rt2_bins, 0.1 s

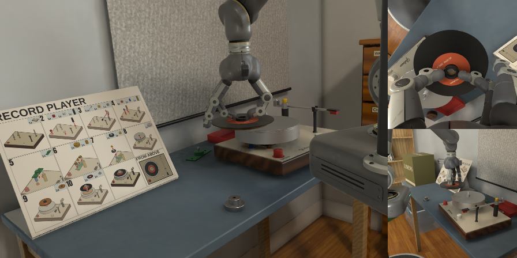R 434 188 165, 1 2 -100, 34 94 3, 28, tips 0 -29 158, 30 95 176, 0 22 160, -30 95 176. Base. Camera -485 604 390, 93 -28 -24, -31 -95 -9

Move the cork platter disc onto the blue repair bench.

0 119 141 124 128 128 128 233 128 128 128 128 128 128 128 128 128 128 128 128 128 128 128
